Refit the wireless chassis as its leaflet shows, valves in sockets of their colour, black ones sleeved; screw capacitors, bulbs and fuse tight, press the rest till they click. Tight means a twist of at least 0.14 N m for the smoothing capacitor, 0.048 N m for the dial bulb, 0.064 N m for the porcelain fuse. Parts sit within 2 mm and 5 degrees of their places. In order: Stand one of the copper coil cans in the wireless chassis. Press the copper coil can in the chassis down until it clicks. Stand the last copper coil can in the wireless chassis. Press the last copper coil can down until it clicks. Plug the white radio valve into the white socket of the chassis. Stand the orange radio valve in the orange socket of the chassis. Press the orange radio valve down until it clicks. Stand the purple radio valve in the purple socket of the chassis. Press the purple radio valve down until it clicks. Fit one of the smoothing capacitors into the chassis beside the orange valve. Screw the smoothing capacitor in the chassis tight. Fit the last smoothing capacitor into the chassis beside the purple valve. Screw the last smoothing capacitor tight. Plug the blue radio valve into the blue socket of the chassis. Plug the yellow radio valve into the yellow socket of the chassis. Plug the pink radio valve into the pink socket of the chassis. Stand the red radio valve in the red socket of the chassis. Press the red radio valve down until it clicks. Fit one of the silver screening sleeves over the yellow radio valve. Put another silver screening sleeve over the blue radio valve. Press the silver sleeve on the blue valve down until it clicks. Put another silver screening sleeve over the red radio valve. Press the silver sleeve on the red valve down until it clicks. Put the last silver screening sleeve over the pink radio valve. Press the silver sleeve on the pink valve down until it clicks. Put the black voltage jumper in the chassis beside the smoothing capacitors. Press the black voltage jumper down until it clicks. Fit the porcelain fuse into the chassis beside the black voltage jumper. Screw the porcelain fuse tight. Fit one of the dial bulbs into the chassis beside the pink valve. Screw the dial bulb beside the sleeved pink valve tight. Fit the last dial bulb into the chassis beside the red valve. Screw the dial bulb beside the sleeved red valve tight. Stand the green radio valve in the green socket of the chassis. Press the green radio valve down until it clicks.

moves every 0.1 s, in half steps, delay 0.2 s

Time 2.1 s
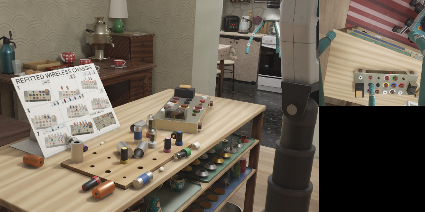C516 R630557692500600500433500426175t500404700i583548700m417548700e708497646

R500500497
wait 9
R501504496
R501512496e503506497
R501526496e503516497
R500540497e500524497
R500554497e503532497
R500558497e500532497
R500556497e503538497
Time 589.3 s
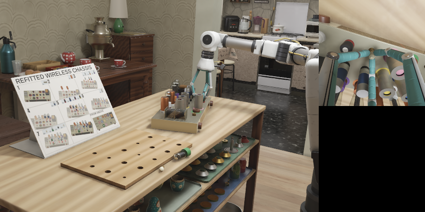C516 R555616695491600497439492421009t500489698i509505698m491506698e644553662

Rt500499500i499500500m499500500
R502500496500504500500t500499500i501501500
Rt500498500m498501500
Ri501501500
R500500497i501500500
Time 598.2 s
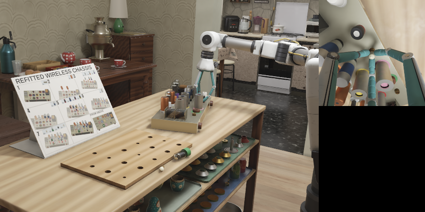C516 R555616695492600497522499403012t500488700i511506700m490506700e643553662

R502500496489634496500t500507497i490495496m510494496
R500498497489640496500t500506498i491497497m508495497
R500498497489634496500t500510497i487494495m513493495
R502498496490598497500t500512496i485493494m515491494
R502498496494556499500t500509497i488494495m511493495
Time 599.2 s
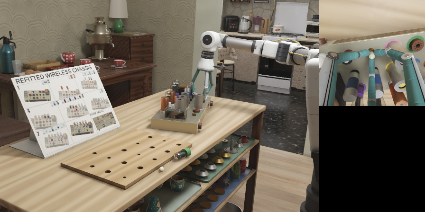C516 R555616695491600497421491439013t500486699i511506699m489506700e644553662

Ri502501500
Ri502501500m498501500
R500502497502492499500t500499500
R502500496504456502500m499501500
R502500496507414502500
R502500496511380504500
R500500497512366503500
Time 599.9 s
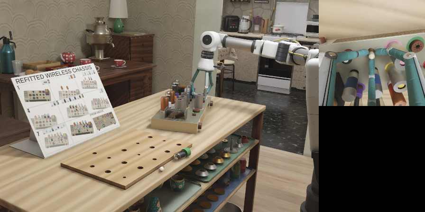C516 R555616695491600497429492430019t500484699i514508700m486508700e644553662

R500500497514360504500
R500500497511366504500
R500500497508402504500
hold
R500500497
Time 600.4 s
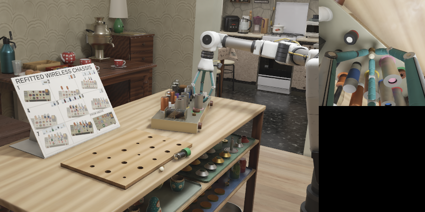C516 R555616695491600497512498401019t500484699i514508700m486508700e643553662

Rt500502500i497499500m503498500
Rt500504500i496498500m504497500
Ri496498500m504498500
Ri497498499m504498499
Rt500505498i492495497m508496497
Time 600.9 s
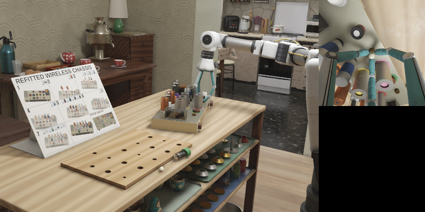C516 R555616695491600497527499404013t500487699i511506700m489506700e643553662

Rt500508497i489494495m511494495
R500500497500506500500m510494496
R502500496497542500500
R502500496493586498500i490494496e496492501
R502500496489620496500
R500500497488634494500
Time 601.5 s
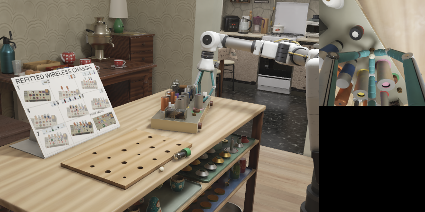C516 R555616695491600497509498400009t500488699i510505699m491505699e644553662

R500500497488640494500t500508497i489494495m511494495
R502500496489634496500t500509497i487493495m512493495
R502500496492598496500t500510496i485492494m513491494
Rt500508498i489494496m510493496
Rt500502500i497498499m504498499
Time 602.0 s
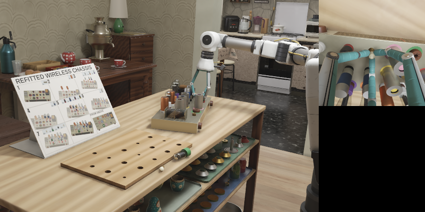C516 R555617695491600497428492431009t500489698i510505699m491505699e643553662

R502498496500506500500t500499500i501500500m500501500
Rt500499500i501501500m499501500
Rt500498500i502501500m499501500
hold
R500500497
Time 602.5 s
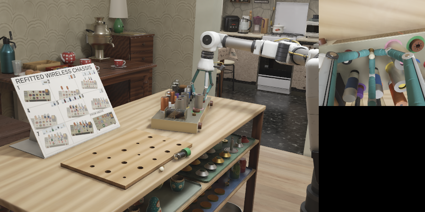C516 R555616695491600497422491438014t500486699i512506699m489507700e643553662

Rt500501500
R500500497500494500500
R500500497504456502500
R500500497507414502500
R500500497511380504500
R500500497511366504500
R502500496514360504500
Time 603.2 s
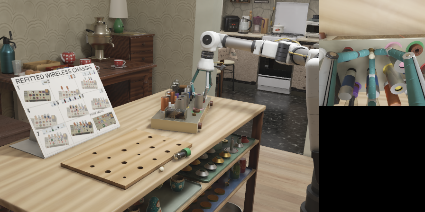C516 R555616695491600497441492419014t500487699i512506699m489507699e643553662

R502500496514366504500
R502500496510402503500
hold
R500500497501478502500
Ri498499500m501499500
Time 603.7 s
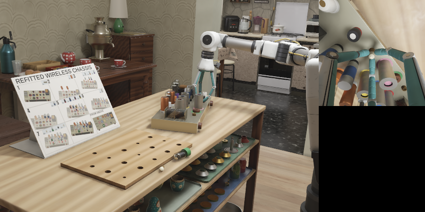C516 R555616695491600497523499403014t500487699i512506699m489507699e643553662

Rt500501500i497499499m503498499
Rt500506498i491495497m509494497
Rt500511496i486492494m514491494
R500500497500506500500t500511496i485492494m514491494
R500500497499532498500
R500500497496562498500e493494501
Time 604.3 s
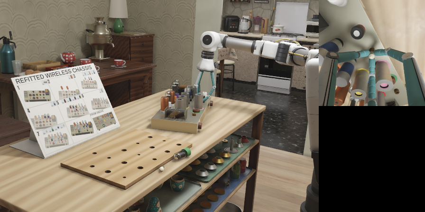C516 R555616695491600497528499404009t500488698i510505699m491505699e643553662

R500500497493586498500
R500500497492596496500
R500500497490600497500
R500500497492594496500
R502500496493570498500
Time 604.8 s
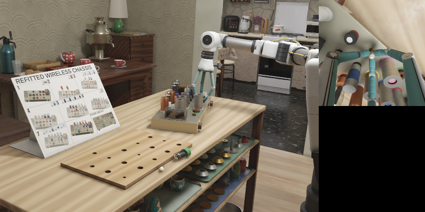C516 R555617695491600497482495402009t500489698i510505699m492506699e643553662

hold
hold
hold
hold
hold
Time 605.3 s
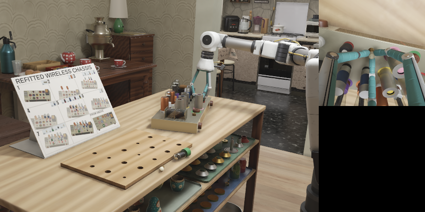C516 R555617695491600497447493416009t500489698i509505699m492506699e643553662

Rt500516494i479489490m521487489
Rt500520492i474486487m526484486
R502500496499520498500
R502498496496556498500i474486487m526483486
R502498496496570498500
R502498496496556498500
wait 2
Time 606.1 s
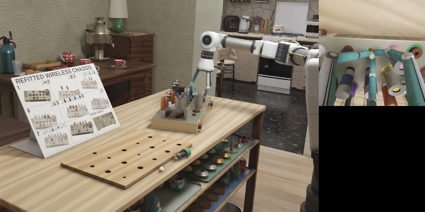C516 R555617695491600497427492432008t500489698i510504698m493506698e643553662

Ri472488487m524480486
hold
R502498496500496500500
R502498496501480502500
R502498496504466502500t500514495i478491491m518484490
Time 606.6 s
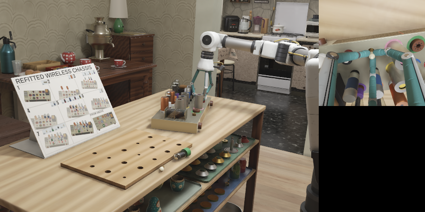C516 R555617695492600497422492438008t500489698i510504698m493507698e643553662

R502498496504468502500t500505498i493497497m506495497
Rt500499500i501500500m500501500
R502500496500492500500t500499500m500501500
Rt500498500i502500500m499502500
Rt500498500i502500500m499501500
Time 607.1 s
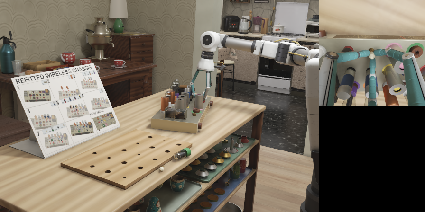C516 R555617695491600497433492426012t500487698i511505699m491507699e644553662

R500500497t500498500i502501500m499502500
hold
R500500497501492502500t500502500m499500500
R500500497504462502500t500501501i500501500m498499500
R500500497507426502500t500499501i501501500m497499500
R500498497510398503500e494492499
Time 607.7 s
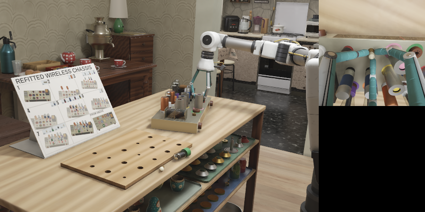C516 R555617695491600497437492423015t500486698i513506699m489509699e643553662

R500500497511386504500
R500498497511382504500i500501500
R502500496511386504500i500501501
R500500497507416502500t500499501
hold
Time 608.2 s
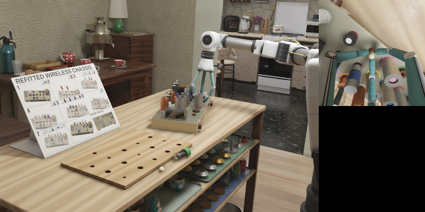C516 R555616695491600497499497400018t500485699i514507699m486508699e643553662

hold
Rt500503500i497498500m502499501
Rt500506500i495497500m503497501
Rt500506500i495497500m504497500
Rt500502499i499499499m501499499
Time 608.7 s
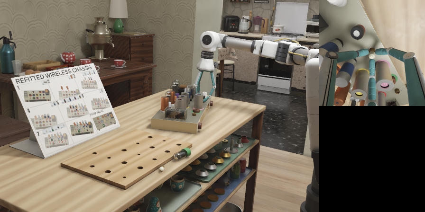C516 R555616695491600496527499404015t500487700i512507700m488507700e643553662

Rt500507497i490494496m509495496
Rt500515494i481489491m518490492
R502500496500506500500t500516493i479488490m520489491
R502498496497540500500
R502498496493578498500t500515494m518489492
R502498496492610496500i480489491
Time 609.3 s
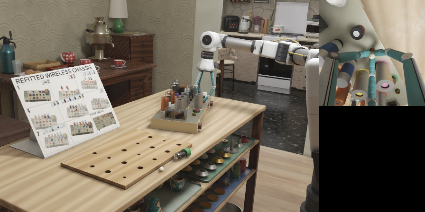C516 R555617695491600497522499403008t500489698i510505699m492505698e643553662

R502498496491618495500t500516494i478489490m518488491
R502498496493590498500t500518493i474489488m519485490
Rt500521492i470490487m521482488
Ri468491486m521480488
Ri467491486m520479488
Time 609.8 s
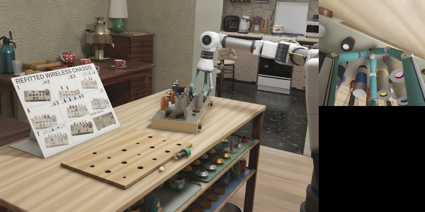C516 R554617695491600497459494409008t500489698i512502699m495507698e643553662

R503498495499502498500m519478488
Ri467492486
hold
Ri466493485m518477487
R503498495503482500500
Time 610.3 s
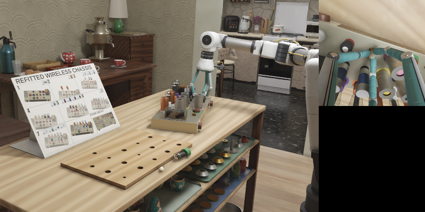C516 R554617695491600497456493410008t500489698i511502699m495507698e643553662

R503498495504448502500
R503498495507436502500t500511496i483496494m510488495
R502498496504448502500t500501500i501499500m501501500
Rt500499500i502499500m501502500
Rt500499500i502499500m501502499
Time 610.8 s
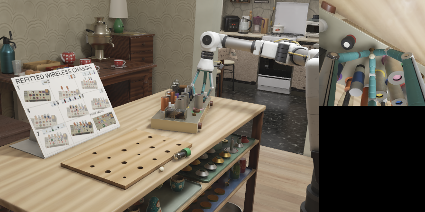C516 R555617695491600497482496402009t500489699i511504699m492506699e643553662

Rt500498499i502500499m500501499
Rt500498500i502501500m499501500
Rt500496500i503502500m497502500
Rt500498500
Ri502503500m495501500
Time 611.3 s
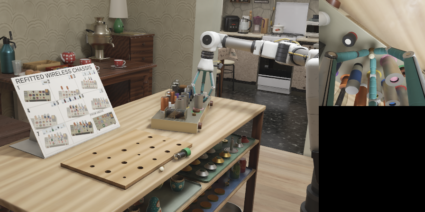C516 R555616695491600497486496401016t500485699i514505699m491509699e643553662

Rt500499501m496500501
R502490499i500503500m496500501
R502468496
R502442496t500499500m498500500
R502416496
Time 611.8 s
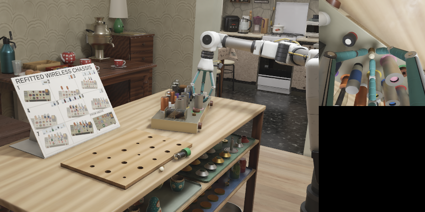C516 R555615695491600497486496401023t500482700i516508699m485510699e643553662

R500410497e483458498
R500418497
R500442497
R500466497
R500486497
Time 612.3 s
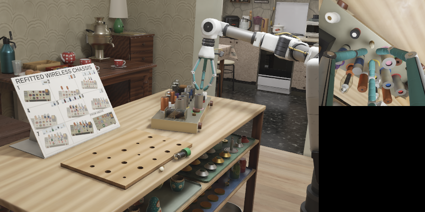C516 R555599695491600497486496401024t500481699i516509699m484510699e642546661

hold
hold
hold
B500505500
B500516500
B500529500
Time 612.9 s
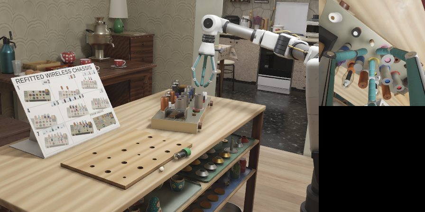C516 R555598695491600497486495401024t500481699i516509699m484510699e641545661

B499541500
B499551500
B499558499
B499563499
B499566500
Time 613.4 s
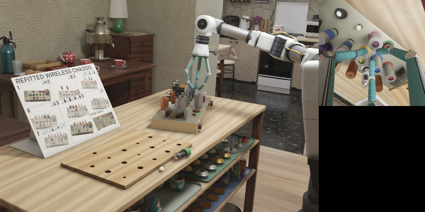C516 R543597675491600497486496401024t500481699i516509699m484510699e629545642

B499567500
B499565500
B499562500
B500556500
B500549500
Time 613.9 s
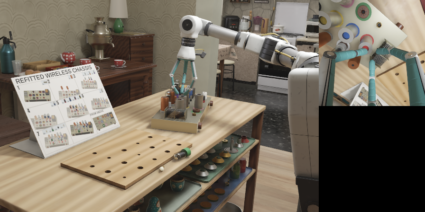C516 R525597646491600497486496401024t500481699i516509699m484510699e611545613

B499539500
B499528500
B500515500
hold
hold
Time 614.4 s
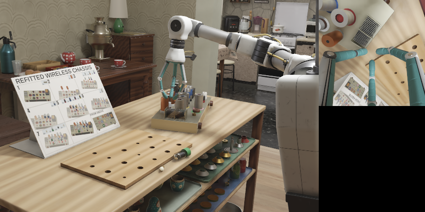C516 R515597630491600497486496401024t500481699i516509699m484510699e602546597

hold
hold
hold
hold
hold
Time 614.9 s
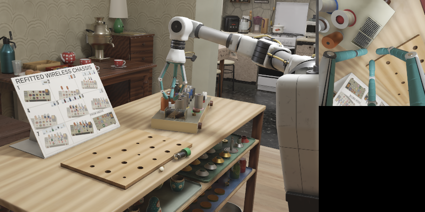C516 R516598632491600497486495401024t500481699i516509699m484510699e602546597

hold
hold
hold
R501492482
R499486463502500499500
R494486431506500498500
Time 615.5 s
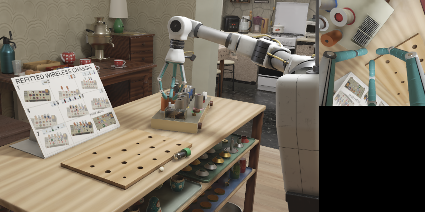C516 R515598630491600497486496401024t500481699i516509699m484510699e602545597

R490492398510502497500
R485502366518504493500
R485510343525504493500
R484516329533506489500
R483520324534506488500
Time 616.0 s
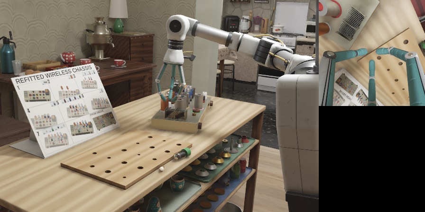C516 R513596611494600506485505401024t500481699i516509699m484510699e604545597

R482522323537506489500e415470483
R482524323537506489500e396444473
R482528323538506487500e374410454
R483534324538506487500e358390434
R485542328538506487500e340388408
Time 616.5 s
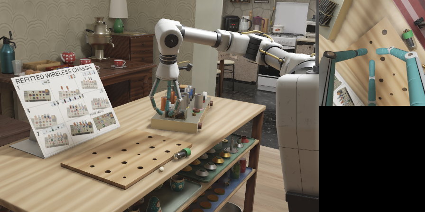C516 R510600578502595532482532407024t500481699i516509699m484510699e587538594

R486548332537508489500
R486556335535508490500
R487562342533506489500
R486564358527504492500
R490558378519502495500
